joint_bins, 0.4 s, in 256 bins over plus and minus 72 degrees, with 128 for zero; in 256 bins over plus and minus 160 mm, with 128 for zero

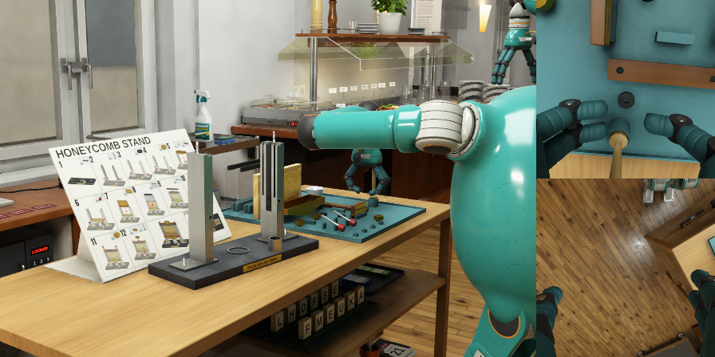R joints 148 84 -105 92 -55 109 126, 399 -324 376, 0 -1 -100, 0 100 -1, 126, tips 0 -75 146, 12 74 147, -12 74 147. L joints 83 51 -62 99 -95 94 97, 478 142 49, 0 0 -100, 84 54 0, 32, tips 0 25 129, 12 -24 130, -12 -24 131. Torso joints 469. Base. Camera -1186 1211 480, 89 -41 -19, -41 -91 0

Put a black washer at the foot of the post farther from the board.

128 128 128 128 128 128 128 255 128 128 128 128 128 128 128 128 128 126 127 127 127 125 126 127 65 128 128 128 128 128 128 128 128 128 128 128 128 128
